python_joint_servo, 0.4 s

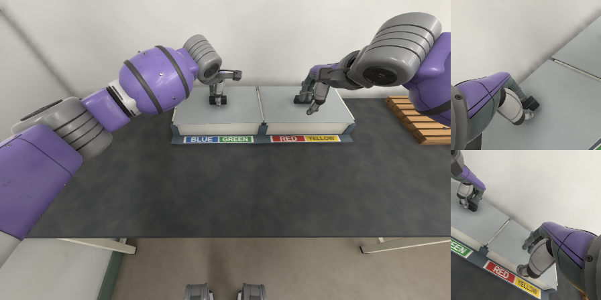R joints 106 63 -77 120 51 -72 60, 539 -220 168, 8 0 -100, 100 1 8, 35, tips 15 22 124, 22 72 125, 4 72 125, -12 73 121. L joints 96 17 -68 74 38 -69 46, 664 22 84, 2 -1 -100, -99 14 -2, 11, tips 16 -30 124, 16 -57 125, 3 -56 125, -12 -53 122. Torso joints 402. Base. Head 0 54. Camera 169 0 471, 58 0 -81, 0 -100 0
right.servo_j([1.853, 1.100, -1.346, 2.093, 0.885, -1.251, 1.053])
right.gripper.move(0.035)
right.move_thumb(0.015, 0.022, 0.124)
right.move_index(0.022, 0.072, 0.125)
right.move_middle(0.004, 0.072, 0.125)
right.move_ring(-0.012, 0.073, 0.121)
left.servo_j([1.671, 0.301, -1.195, 1.289, 0.672, -1.207, 0.808])
left.gripper.move(0.011)
left.move_thumb(0.016, -0.030, 0.124)
left.move_index(0.016, -0.057, 0.125)
left.move_middle(0.003, -0.056, 0.125)
left.move_ring(-0.012, -0.053, 0.122)
torso.move(0.402)
base.move(0.000, 0.000, 0.000)
head.move(0.001, 0.949)

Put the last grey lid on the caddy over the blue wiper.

right.servo_j([1.852, 1.100, -1.347, 2.094, 0.884, -1.251, 1.053])
right.gripper.move(0.036)
right.move_index(0.022, 0.073, 0.126)
right.move_ring(-0.012, 0.072, 0.121)
left.servo_j([1.674, 0.303, -1.193, 1.296, 0.671, -1.215, 0.813])
left.gripper.move(0.000)
left.move_thumb(0.020, -0.068, 0.106)
left.move_index(0.020, -0.037, 0.115)
left.move_middle(0.004, -0.046, 0.120)
left.move_ring(-0.012, -0.048, 0.120)
